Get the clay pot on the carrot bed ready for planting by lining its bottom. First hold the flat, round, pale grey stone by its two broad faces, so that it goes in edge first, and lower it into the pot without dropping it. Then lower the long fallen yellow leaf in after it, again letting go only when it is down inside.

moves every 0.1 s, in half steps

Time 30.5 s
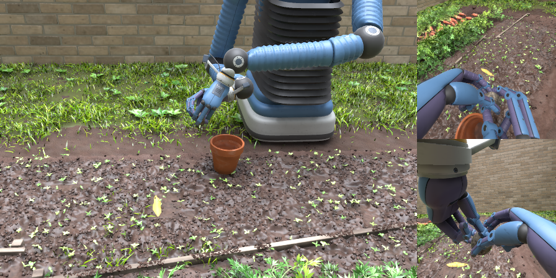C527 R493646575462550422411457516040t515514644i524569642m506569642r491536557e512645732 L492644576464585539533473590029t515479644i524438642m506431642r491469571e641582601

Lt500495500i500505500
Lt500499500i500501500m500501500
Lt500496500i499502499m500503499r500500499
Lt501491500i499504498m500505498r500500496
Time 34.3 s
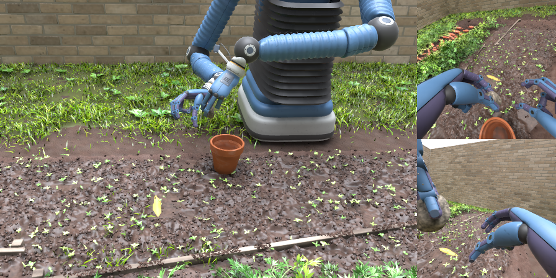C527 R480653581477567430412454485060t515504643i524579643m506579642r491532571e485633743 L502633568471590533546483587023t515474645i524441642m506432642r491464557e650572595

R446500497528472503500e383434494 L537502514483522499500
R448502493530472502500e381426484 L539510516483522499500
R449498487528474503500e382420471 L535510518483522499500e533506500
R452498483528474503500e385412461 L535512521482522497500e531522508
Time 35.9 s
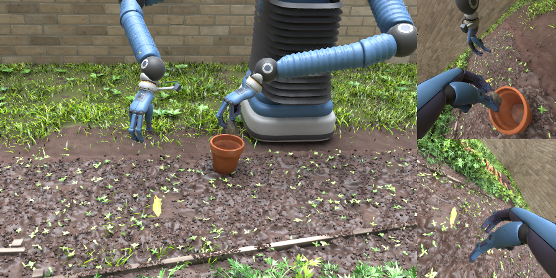C527 R444658561500600497462497408060t515504643i524579643m506579642r491532571e418561695 L521656581487599497590513542023t515474645i524441642m506433643r491464557e670578597

R495496492 L500504504
R499496498503498501500
L503494501500500500500
hold
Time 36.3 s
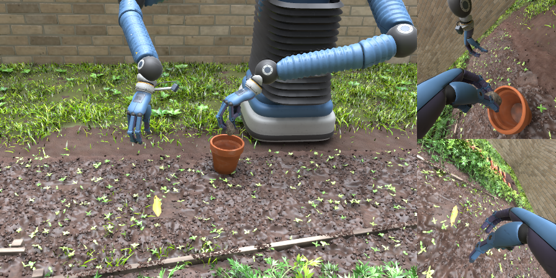C527 R444658560500600501464501407060t515504643i524579643m506579642r491532571e418561693 L521657581487599495590514540023t515474645i524441642m506433643r491464557e670579597

hold
L498508501
R501494502 L498522501498500501500
L499538503
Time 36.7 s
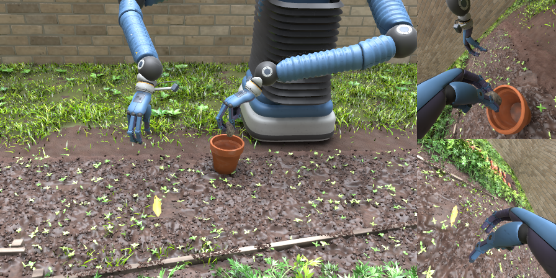C527 R444658560500600500464500407060t515504643i524579643m506579642r491532571e418561693 L521660581487599495590514540023t515474645i524441642m506433643r491464557e669580598

L501548502t502484500m500508497
L498552501498500501500
L500552500
L500550500499500503500
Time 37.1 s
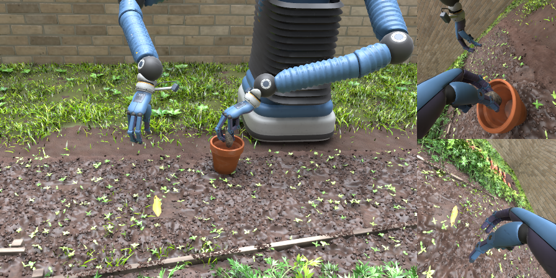C527 R444658560500600500464500407060t515504643i524579643m506579642r491532571e418561693 L521671581486599494590515540022t515474645i524441642m507433642r491464557e667587601

L500548500
L498542501499500503500
L499538503
L500536500497500502500
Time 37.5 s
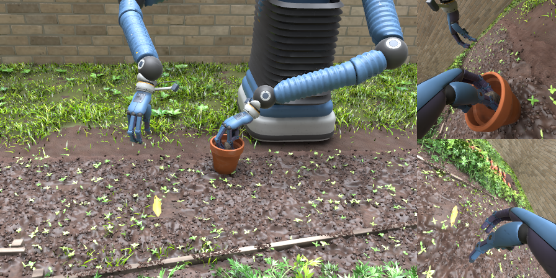C527 R444658560500600500464500407060t515504643i524579643m506579642r491532571e418561693 L520681581485599495590516540022t515474645i524441642m507433642r491464557e666593605

L500534500
L500530500
L500522500
L498516501
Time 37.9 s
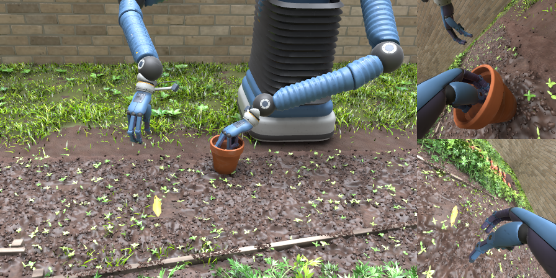C527 R444658560500600500464500407060t515504643i524579643m506579642r491532571e418561693 L520689581484599493590517540022t515474645i524441642m507433642r491464557e664597608

L498512501
L500510500
L500508500
L499502498500500500500
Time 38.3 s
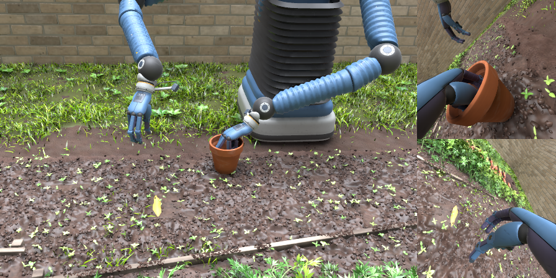C527 R444658560500600500464500407060t515504643i524579643m506579642r491532571e418561693 L520692581483598493590518540022t515474645i524441642m507433642r491464557e664599609

hold
hold
hold
Lt501487499i499507498m499506498
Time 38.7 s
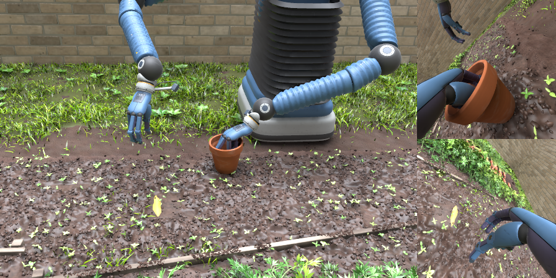C527 R444658560500600500464500407060t515504643i524579643m506579642r491532571e418561693 L520692581483598493590518540022t515474645i524441642m507434642r491464557e664599609

Lt500494500i500503499m500502499
L500496500t500499500i500499500m500499500
Lt500500501
Li500499500m500498500
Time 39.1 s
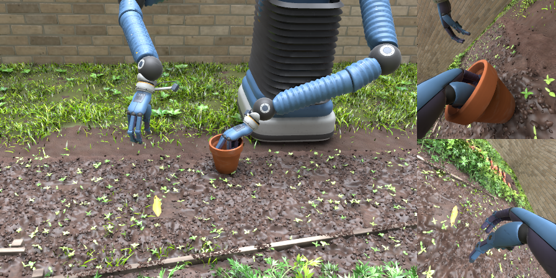C527 R444658560500600500464500407060t515504643i524579643m506579642r491532571e418561693 L520692581483598493590518540025t515477645i524440642m507434642r491464557e664599609

Lt500500501i500499500
Lt500500499m500497500
Lt500500499m500496500
L500496500
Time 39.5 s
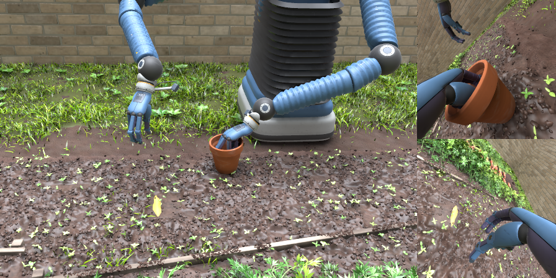C527 R444658560500600500464500407060t515504643i524579643m506579642r491532571e418561693 L520692581483598493590518540026t515477645i524439642m507434642r491464557e664599609

L500494500m500495500
L500490500
L500482500m500495501
L500476500m500495501
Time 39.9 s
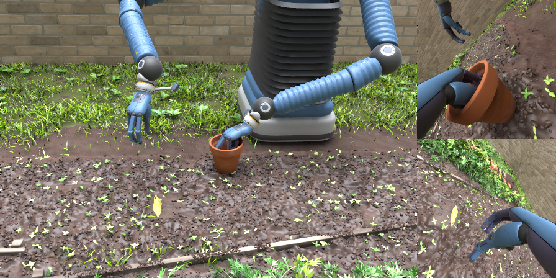C527 R444658560500600500464500407060t515504643i524579643m506579642r491532571e418561693 L520691581483598493590518540027t515477645i524439642m507432642r491464557e665599609

L500468500
L501462502
L501452502502500499500
L503444501502500496500
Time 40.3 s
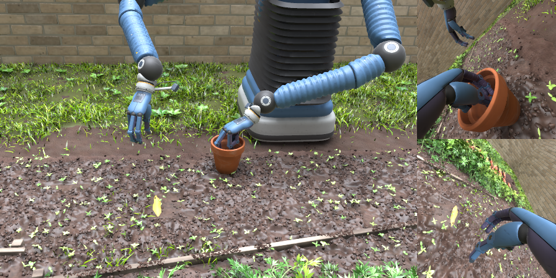C527 R444658560500600500464500407060t515504643i524579643m506579642r491532571e418561693 L520684582484598493590518540028t515477645i524439642m507428643r491464557e666595606

L503432501503500493500t500501500i500499500m500501500r500501502
L501422502503500493500t500503500i500498500m499504500r500502506
L497408499504500491500m499505500r500502506
L497400499506500487500t500503500m500505500r500502507
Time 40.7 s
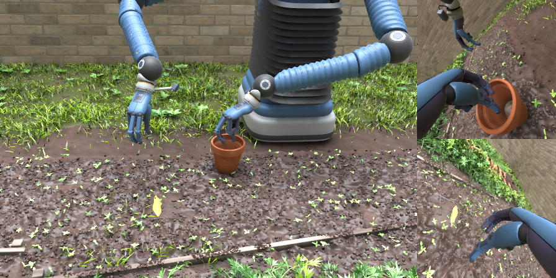C527 R444658560500600500464500407060t515504643i524579643m506579642r491532571e418561693 L521668582489599495591512540030t515479645i524437642m506431643r491466562e666583599

L497410499506500487500i500499500m500504500r500502506
L498430501505500490500r500502506
L501458502
hold
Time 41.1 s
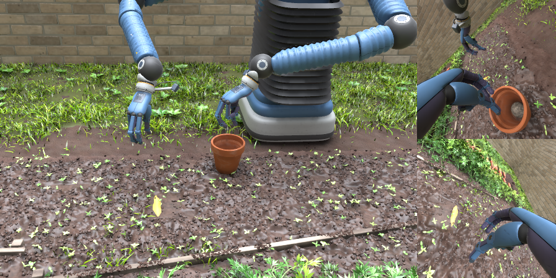C527 R444658560500600500464500407060t515504643i524579643m506579642r491532571e418561693 L521654582496600499591504541030t515481645i524436642m506435643r491469570e664570593

Lr500500501
L500496500
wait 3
Rt500498500i499503500m500497499
Rt500489500i497512501m499479489
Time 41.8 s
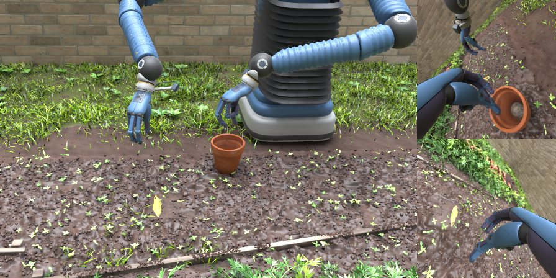C527 R444658560500600500464500407061t515503643i524580643m506578641r491532571e418561693 L521654582496600499591504541030t515481645i524436642m506435643r491469570e664570593

Rt501481499i495523501m499462468
Rt501475496i494526499m500462449
Ri494519498m501478458
Rt500487496
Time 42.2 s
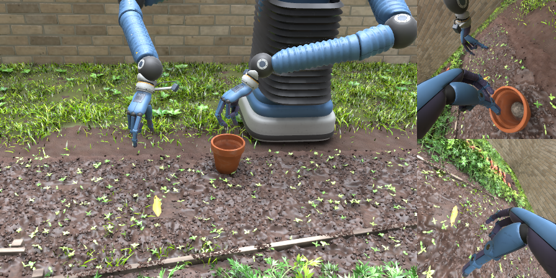C527 R444658560500600500464500407078t515479641i517608642m506535592r491532571e418561693 L521654582496600499591504541030t515481645i524436642m506435643r491469570e664570593

Rm501498491
Rm501500493
hold
R502496499500498500500t500509502i500496500 L504488500501498502500t500504500i500496500m500497500
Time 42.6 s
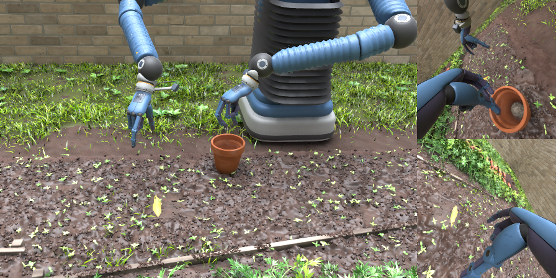C527 R444658560500600500464500407084t515473639i515611642m507534581r491532571e418561693 L521654582496600499591504541030t515481645i524436642m506435643r491469570e664570593

R504496495501492502500t500513502i500492500 L512476500503494505500t500508499i500493499m500493499
R509494487502484503500t499513504i500490500 L528458499504488510500t500511499i500490500m500491500
R513494480505474504500t500510502i500489500 L545440500505482516500t500511499i500489500m500489500e573524515
R516496473506468506500t500511500i500489500 L562430496507476522500t500511499i500489500m500489500e595532523
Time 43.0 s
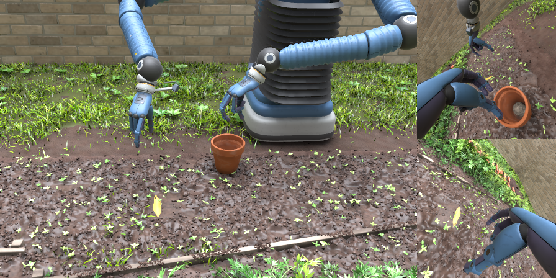C527 R445658557498600502475502403064t515488643i515600642m507534580r491532571e419562691 L526646581489599501587509548051t515491644i524425642m506426642r491469570e674572594

R517496470507464507500t500512500i500489500 L572428494508474523500t500511498i500489500m500489500e605534528
R518500472507464507500t500504499i500490500 L580434492508474523500t500511498i500490500m500489500e607534534
R515498471509464506500t500503500i500490500 L586440490508472523500t500511498i500489500m500490500e608536543
R517498470509464506500t500504498i500489500 L591444490508472523500t500511501i500489500m500489500
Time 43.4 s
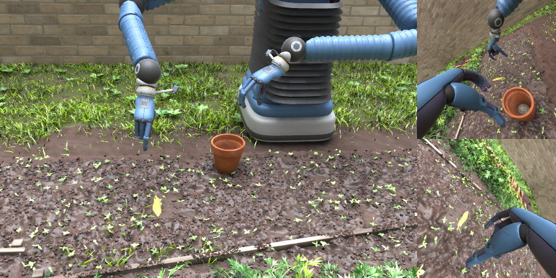C527 R448659551492599507501507400051t515494644i515586642m507534580r491532571e421565684 L541632580472596503573520565078t515505642i524412642m506411642r491469570e697578601

R518500472507464507500t500507499i500489500 L592452489509474525500t500507501i500489500m500489500
R518502472507464507500t500507501i500489500 L594458488509474525500t500512499i500490500m500489500
R518502472506464506500t500508501i500489500 L597462485508472523500t500513497i500490500m500489500
R518502472508464505500t500511501i500489500 L597464485508472523500t500513496i500489500m500490500
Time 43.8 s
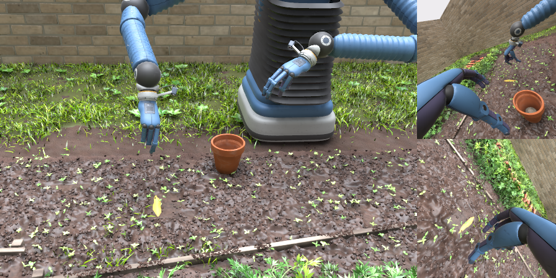C527 R452660545485598509527513405036t515502643i515572642m507535580r491532571e424570677 L561622577455589501555527579105t515518642i524398642m506397643r491469570e720586615

R516502473509464506500t500512501i500496500 L599468484508474523500t500509497i500491500m500492500
R518502472507464507500t499512501i500496500 L599472484508474523500
R518504472507464507500t499502500 L599476484509472525500
R516506473507464507500t498502500i500494499m500499498r500500497 L599480484509472525500
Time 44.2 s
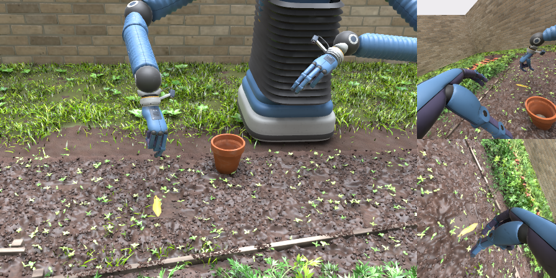C527 R455662539477597510550520416023t516513644i515565642m507536580r491532571e429575668 L581616573440580496533529590116t515526639i524389642m506389643r491469570e738592632

R516508473507464507500t498503500i500499500m500499501r500499500 L601480483508474523500e568518585
R517508475507464507500t499505500r500500501 L598482483508474523500e563514583
R517508475509464506500t499505500m500498501 L595484485505474523500e548528590
R517508475509464506500t499505500 L581488486506478520500e530538585
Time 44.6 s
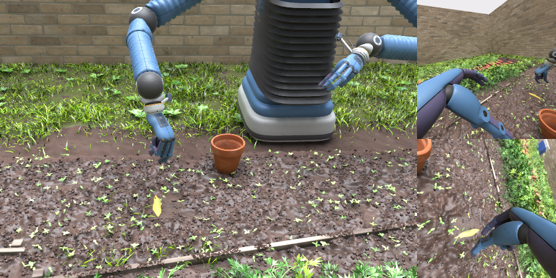C527 R458664533470595508570528434021t516514644i515564642m506536580r491531571e435579659 L601612568429569487510528596116t515527639i524389642m506389643r491469570e752596651

R517512475507464507500t499502500i500498500 L558492491504484514500e515534564
R515512476507464507500t499504500i500496499m500498498r500500497 L533492496503490508500e503522538
R514512477507466507500i500501500m500498501r500500499
R515514479507464507500i500499499m500499500
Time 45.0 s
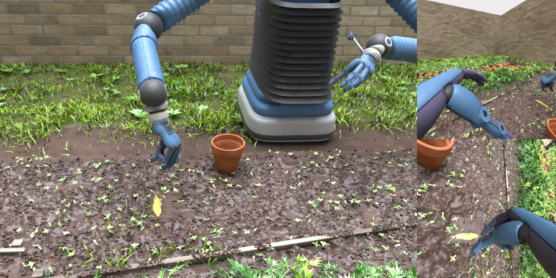C527 R461667528464593505583535456017t516517644i515561642m506536579r491532569e441583650 L609611567426565483500525597116t515527639i524389642m506389643r491469570e754600660

R513516480507464507500i500503501m500499501 L500500500
R513516480509464506500r500500501
R515516479509464506500
R514518481507464507500 L501496502
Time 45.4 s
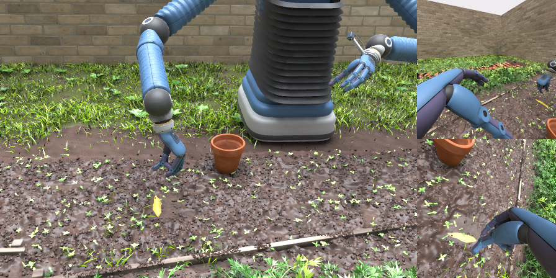C527 R463672523459591500590541482018t516518644i515564642m506536580r491532570e448585641 L609611567426565483500525597116t515527639i524389642m506389643r491469570e754601660

R513518483507464507500
R511518484507466507500
R512520485507466507500
R509516487506472506500
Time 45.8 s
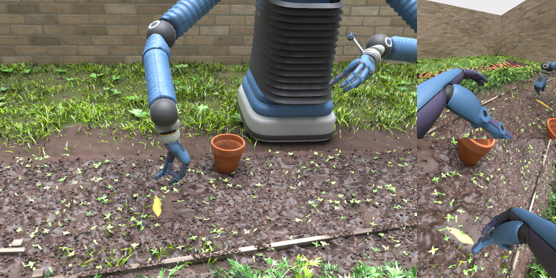C527 R466677519455589493589545508018t516518644i515564642m506536580r491532570e455587633 L609611567426565483500525597116t515527639i524389642m506389643r491469570e754601660

R506510491505480504500
R504502495502488503500
hold
hold
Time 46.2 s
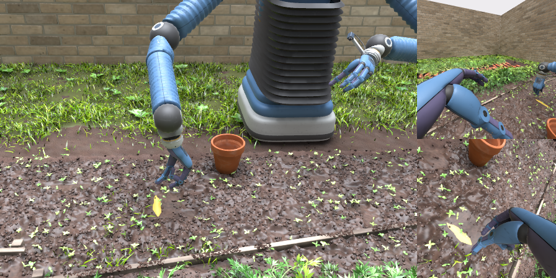C527 R466679517454588491587547518018t516518644i515564642m506536580r491532570e458587630 L609611567426565483500525597116t515527639i524389642m506389643r491469570e754601660

R494514509
R489534516e506510501
R485550524
R483554525
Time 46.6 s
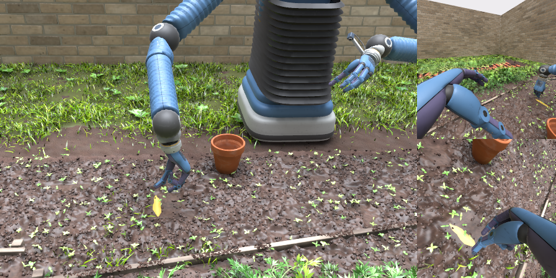C527 R464686520454588491586547518018t516518644i515564642m506536580r491532570e458589632 L609611567426565483500525597116t515527639i524389642m506389643r491469570e754601660

R484558527
R484556524
R488544515
R493532507
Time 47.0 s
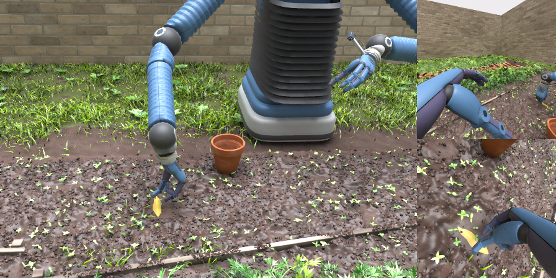C527 R461698525454588491587547518018t516518644i515564642m506536580r491532570e460593634 L609611567426565483500525597116t515527639i524389642m506389643r491469570e754601660

R492520503
R487510499
R479502497
R476502496
